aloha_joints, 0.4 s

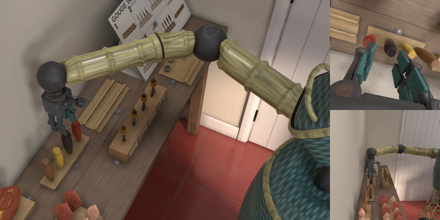R joints 91 2 91 72 90 92 -131, 785 239 180, 0 0 -100, -37 93 0, 44. Torso joints 622. Base. Camera -61 630 1497, 41 -41 -81, -68 -74 3
[1.585, 0.029, 1.595, 1.261, 1.577, 1.601, -2.290, 0.39, 0.622, 0.000, 0.000, 0.000]

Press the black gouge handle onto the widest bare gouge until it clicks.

[1.554, 0.026, 1.568, 1.281, 1.555, 1.565, -2.267, 0.39, 0.622, 0.000, 0.000, 0.000]
